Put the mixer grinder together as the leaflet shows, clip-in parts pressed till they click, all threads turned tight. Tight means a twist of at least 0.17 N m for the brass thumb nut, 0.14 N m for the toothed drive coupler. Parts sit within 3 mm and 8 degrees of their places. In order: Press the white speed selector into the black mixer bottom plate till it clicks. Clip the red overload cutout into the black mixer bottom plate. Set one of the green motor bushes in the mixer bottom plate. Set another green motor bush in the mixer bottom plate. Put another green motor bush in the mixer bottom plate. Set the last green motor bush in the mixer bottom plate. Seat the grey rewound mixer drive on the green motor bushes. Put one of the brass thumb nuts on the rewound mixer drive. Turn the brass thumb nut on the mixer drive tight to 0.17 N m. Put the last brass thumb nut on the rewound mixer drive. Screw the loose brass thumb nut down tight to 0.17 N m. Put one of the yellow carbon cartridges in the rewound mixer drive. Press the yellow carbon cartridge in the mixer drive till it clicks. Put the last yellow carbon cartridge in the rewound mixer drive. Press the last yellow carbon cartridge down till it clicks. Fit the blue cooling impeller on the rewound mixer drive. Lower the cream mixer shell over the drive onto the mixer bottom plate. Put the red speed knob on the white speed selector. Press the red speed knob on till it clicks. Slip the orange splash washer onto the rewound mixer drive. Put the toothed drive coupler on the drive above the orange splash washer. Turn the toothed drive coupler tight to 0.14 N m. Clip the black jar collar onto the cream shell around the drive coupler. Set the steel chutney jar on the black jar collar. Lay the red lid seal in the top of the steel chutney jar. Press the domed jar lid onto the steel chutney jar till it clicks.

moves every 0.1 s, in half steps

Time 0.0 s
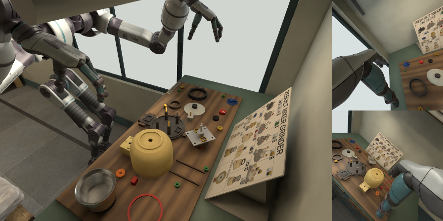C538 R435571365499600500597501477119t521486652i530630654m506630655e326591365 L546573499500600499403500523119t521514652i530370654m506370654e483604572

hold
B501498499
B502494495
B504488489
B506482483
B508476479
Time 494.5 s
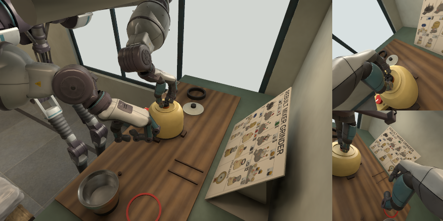C538 R475607348500600500600500503022t524529633i525588635m509554593e343518318 L496612410500600500435500424027t521466653i533419654m509419654e489520495

Li500504500m500499500
Li500504500m500499500
Lt500497500i500500499m500501500
Lt501493499i500501499m500503499
L500502500500510500500t501494499
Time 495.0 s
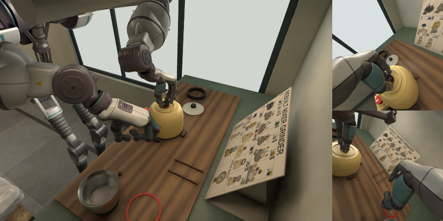C538 R475607349500600500600500503022t524529633i525588635m509554593e343518318 L496612410500600500435500424026t521467653i534421654m509420654e489520495

L502502501500552500500m500502499e506478531
L502502501502596501500t500495499i499502500m500503500
L501502503501622503500t500494499i499502500e513458592
L501502503499626502500t499493499i499503500m500503499
L501502503499628502500t499492498i500503499m500504498e511476623
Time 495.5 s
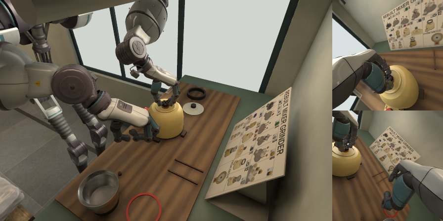C538 R475606349500600500600500503022t524529633i525588635m509554593e343518318 L496612410500600501401500490024t522466653i533422654m509421654e491512510

L501504503499626502500t499491498e508486626
L501502503498620503500t499490498i500503499
L501502503498612503500e500496603
L503502504496600503500e496490578
L502502501496586503500t498492498
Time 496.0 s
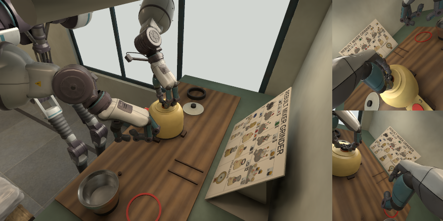C538 R475607349500600500600500503022t524529633i525588635m509554593e343519318 L496612410501600502437499578023t523465653i534422654m509421654e492509534

L502502501498572503500e497500537
L502504501498564503500e501516526
L503502499498554503500e506536526
L503502499499548502500
L502502501499544502500
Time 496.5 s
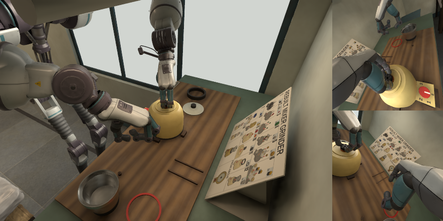C538 R475607349500600500600500503022t524529633i525588635m509554593e343519318 L496612410501600501486499599023t522465653i534422654m509421654e492513541

L503502499499546502500
L503504499501550503500
L502502501501558503500
L500502500501566503500
L501502498501574503500e507572472
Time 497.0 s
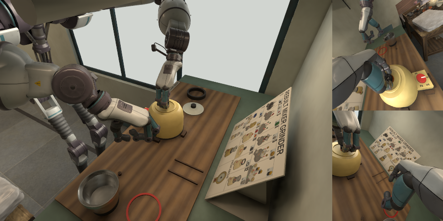C538 R475607349500600500600500503022t524529633i525588635m509554593e343519318 L496612410501600501531499595023t522465653i534422654m509421654e494527541

L501502498501584503500
L501502498501592503500e505550425
L499504497501568503500
L499502497
hold
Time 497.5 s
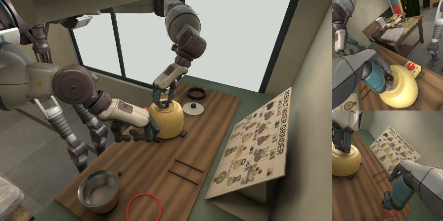C538 R475607349500600500600500503022t524529633i525588635m509554593e343518318 L496612410500600500578499563023t522465653i534422654m509422654e495537530

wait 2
Lt499495499i500502500m500502500
Lt500499500i500501500m500501500
Lt500501500i500499500m500499500
hold
Lt500501500i500498500m500498500
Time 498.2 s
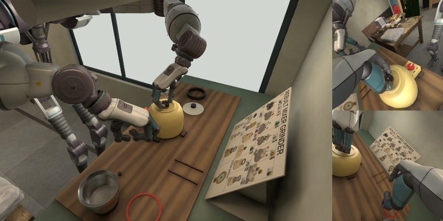C538 R475607349500600500600500503022t524529633i525588635m509554593e343518318 L496612410500600501578499563026t522467653i534421654m509421654e495537529

Li500498500
Lt500502500i500497500m500497500
hold
hold
Li500498500m500498500
L500500500500484500500
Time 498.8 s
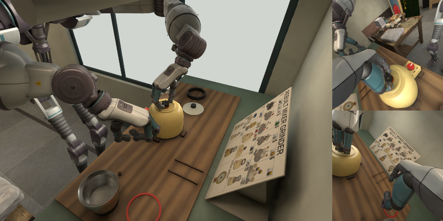C538 R475607349500600500600500503022t524529633i525588635m509554593e343518318 L496612410500600501578499563032t522469653i534418654m509417654e495537529

L502498501500446500500i500498500e498476549
L502496501498418499500
L501494503498412499500e494440561
L498498503498422499500
L500500500498430499500e491422525
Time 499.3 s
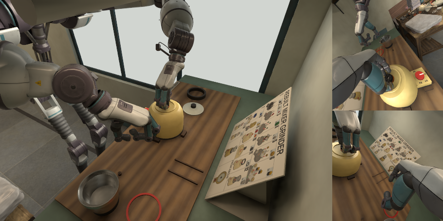C538 R475607349500600500600500503022t524529633i525588635m509554593e343518318 L496612410500600502536499593033t522469653i534416654m509416654e494527541

L499500497498440499500
L499498497498446499500
L500498500499450497500
L499500502499452497500e495468497
L499500502501452498500e501506503
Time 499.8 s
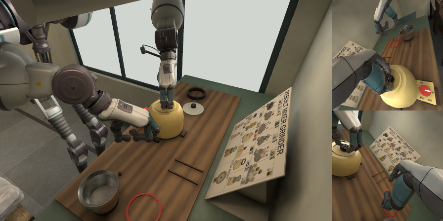C538 R475607349500600500600500503022t524529633i525588635m509554593e343518318 L496611410500600501483499599033t522469653i534416654m509416654e492511540

L499502502500446500500
L502500501499436497500
L501498498499426497500e505518482
L499500497501416498500
L501498498501404498500e507510435
